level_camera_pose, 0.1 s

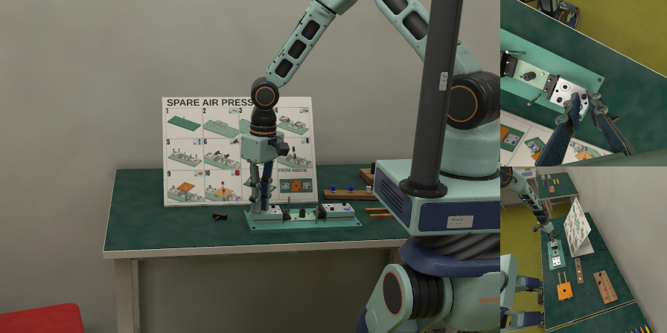R 42 589 1426, 0 100 1, -65 0 -76, 16. Base. Camera 649, 1 33 95, 100 -3 0
R511647607500600501435500424016 B500500500

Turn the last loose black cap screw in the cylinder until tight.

R511647607500600500468500405000
